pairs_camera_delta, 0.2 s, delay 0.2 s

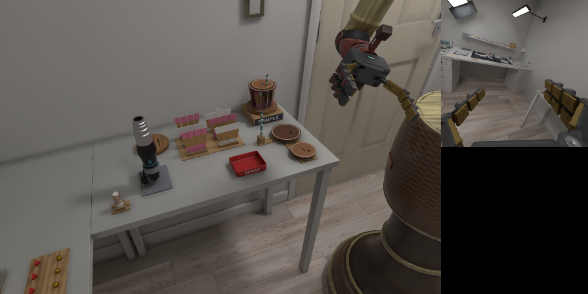R 315 -76 553, -11 72 -69, -96 -26 -12, 132. Base. Camera 667, -6 -79 -61

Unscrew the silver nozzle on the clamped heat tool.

position x=+0 y=+0 z=+0 rotation rx=+0.0 ry=-0.1 rz=+0.0 | base forward=+29 left=+124 turn_left=-10.9
